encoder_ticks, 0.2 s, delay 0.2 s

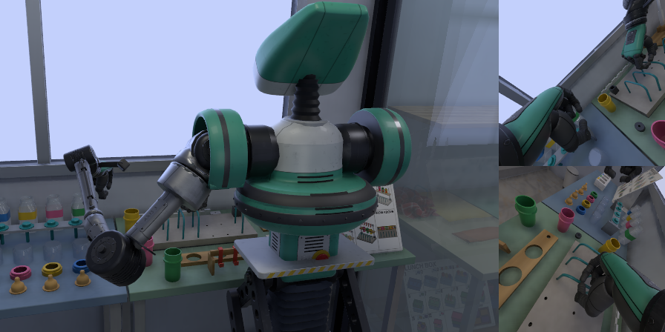R joints 79 0 -89 58 97 -62 -36, 471 142 88, -10 -16 -98, -1 99 -16, 0, tips 18 38 106, 19 53 108, 7 45 63, -10 43 56, -22 41 51. L joints -18 40 41 119 75 -66 -26, 415 421 195, 29 -10 -95, -90 31 -31, 6, tips 18 -32 106, 18 -63 108, 7 -43 74, -10 -40 66, -21 -39 60. Torso joints 291. Base. Camera -945 484 724, 89 -33 -31, -32 -94 6
2947,2051,1030,2712,3156,1341,1639,0,18,38,106,19,53,108,7,45,63,-10,43,56,-22,41,51,1843,2509,2517,3408,2903,1294,1752,6,18,-32,106,18,-63,108,7,-43,74,-10,-40,66,-21,-39,60,291,0,0,2048

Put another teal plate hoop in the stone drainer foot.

2941,2049,1029,2708,3153,1345,1636,0,18,37,106,19,54,108,7,44,64,-10,44,55,-21,41,51,1843,2509,2517,3407,2903,1294,1752,6,18,-31,106,18,-62,108,7,-44,74,-10,-40,66,-21,-39,60,291,0,0,2048
